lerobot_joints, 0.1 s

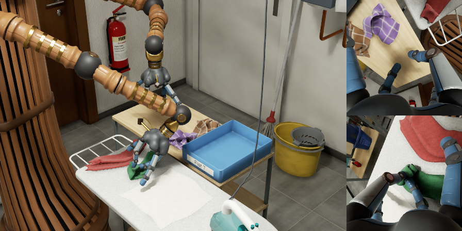R joints -17 63 -104 8 87 -103 -20, 662 -104 927, -49 -49 -72, 47 55 -69, 0, tips 0 -5 179, 116 0 177, 0 15 176, -115 0 177. L joints 57 68 -104 116 63 -88 144, 568 217 1037, 0 0 -100, -15 -99 0, 34, tips 0 27 179, 146 0 157, 0 -27 179, -146 0 158. Torso joints 559. Base. Camera 1616 -1398 2124, -44 74 -52, 87 50 -2
{"right_j1.pos": -16.6, "right_j2.pos": 63.3, "right_j3.pos": -104.4, "right_j4.pos": 8.3, "right_j5.pos": 86.6, "right_j6.pos": -102.9, "right_j7.pos": -20.3, "right_grip.pos": 0, "right_thumb_x.pos": 0.0, "right_thumb_y.pos": -4.7, "right_thumb_z.pos": 178.8, "right_index_x.pos": 115.7, "right_index_y.pos": 0.0, "right_index_z.pos": 176.7, "right_middle_x.pos": 0.4, "right_middle_y.pos": 15.3, "right_middle_z.pos": 175.9, "right_ring_x.pos": -115.2, "right_ring_y.pos": 0.0, "right_ring_z.pos": 177.2, "left_j1.pos": 56.8, "left_j2.pos": 67.7, "left_j3.pos": -104.2, "left_j4.pos": 115.9, "left_j5.pos": 63.5, "left_j6.pos": -87.9, "left_j7.pos": 143.6, "left_grip.pos": 17, "left_thumb_x.pos": 0.0, "left_thumb_y.pos": 26.7, "left_thumb_z.pos": 178.7, "left_index_x.pos": 146.0, "left_index_y.pos": 0.0, "left_index_z.pos": 157.5, "left_middle_x.pos": -0.3, "left_middle_y.pos": -26.8, "left_middle_z.pos": 179.3, "left_ring_x.pos": -145.7, "left_ring_y.pos": 0.0, "left_ring_z.pos": 157.7, "t1.pos": 559.1, "forward.pos": 0.0, "left.pos": 0.0, "turn_left.pos": 0.0}

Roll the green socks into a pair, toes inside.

{"right_j1.pos": -12.7, "right_j2.pos": 63.8, "right_j3.pos": -103.2, "right_j4.pos": 15.5, "right_j5.pos": 84.7, "right_j6.pos": -102.7, "right_j7.pos": -16.3, "right_grip.pos": 0, "right_thumb_x.pos": 0.0, "right_thumb_y.pos": 19.9, "right_thumb_z.pos": 161.8, "right_index_x.pos": 115.4, "right_index_y.pos": 0.0, "right_index_z.pos": 176.9, "right_middle_x.pos": 0.4, "right_middle_y.pos": -13.2, "right_middle_z.pos": 157.1, "right_ring_x.pos": -115.0, "right_ring_y.pos": 0.0, "right_ring_z.pos": 177.3, "left_j1.pos": 56.7, "left_j2.pos": 67.7, "left_j3.pos": -104.2, "left_j4.pos": 115.9, "left_j5.pos": 63.5, "left_j6.pos": -87.9, "left_j7.pos": 143.6, "left_grip.pos": 18, "left_thumb_x.pos": 0.0, "left_thumb_y.pos": 26.7, "left_thumb_z.pos": 178.8, "left_index_x.pos": 146.4, "left_index_y.pos": 0.0, "left_index_z.pos": 157.4, "left_middle_x.pos": -0.3, "left_middle_y.pos": -26.7, "left_middle_z.pos": 179.3, "left_ring_x.pos": -146.0, "left_ring_y.pos": 0.0, "left_ring_z.pos": 157.4, "t1.pos": 559.0, "forward.pos": 0.2, "left.pos": -0.1, "turn_left.pos": 0.0}
